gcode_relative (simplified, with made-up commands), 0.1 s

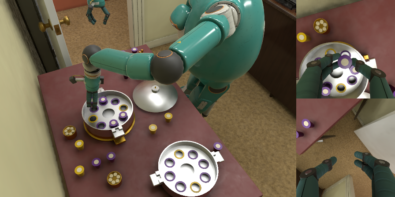R 581 -123 942, 0 2 -100, 100 -6 0, 42, tips 0 -31 145, 12 29 147, -12 29 147. L 485 402 905, 17 4 -98, 24 -97 0, 24, tips 0 21 146, 12 -20 147, -12 -20 147. Base. Camera 175 1037 1680, 8 -65 -75, -99 -12 0

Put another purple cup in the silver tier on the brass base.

T2 G91 G1 X-0.2 Y0.1 Z-7.2 A0.4 B0.5 C0.0 S8.8
